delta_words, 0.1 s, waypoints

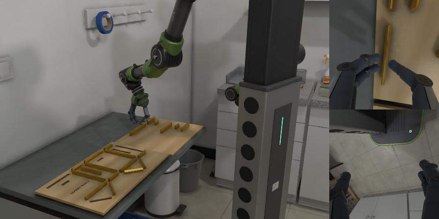R 432 680 1597, 19 96 -20, -65 28 70, 126, tips 0 -75 146, 12 74 147, -12 74 147. L -134 624 1673, -10 99 5, 89 11 -45, 15, tips 0 17 145, 12 -15 146, -12 -16 147. Base. Camera 1484, 0 32 95, 100 1 0

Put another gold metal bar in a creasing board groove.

R right 0 tipaway 0i500500500m500500500 L down 2 open 1t500500500i500500500m500500500 B500500500
